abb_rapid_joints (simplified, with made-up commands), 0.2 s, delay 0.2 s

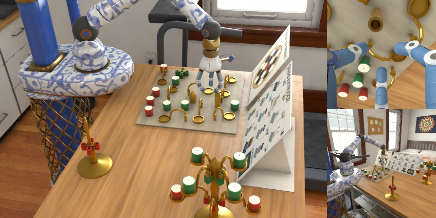R joints -25 55 -48 83 42 61 57, 596 -39 125, -2 -3 -100, 5 -100 2, 42, tips 0 -29 147, 25 15 146, -25 15 147. Torso joints 575. Base. Camera 832 -1457 1050, -24 78 -58, 97 25 -6
MoveAbsJ [-25.4,55.1,-47.7,83.0,41.7,61.5,56.9], v10, fine, tool0;
g_MoveTo 42.3;
Set_thumb [0.0,-29.2,146.5];
Set_index [25.3,14.8,146.3];
Set_middle [-24.8,14.7,146.5];
Set_torso [575.1];
Set_base [0.0,0.0,0.0];

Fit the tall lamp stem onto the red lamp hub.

MoveAbsJ [-24.5,58.0,-45.6,75.4,42.0,64.0,58.5], v200, fine, tool0;
g_MoveTo 41.9;
Set_index [25.4,15.0,146.3];
Set_middle [-25.1,14.8,146.0];
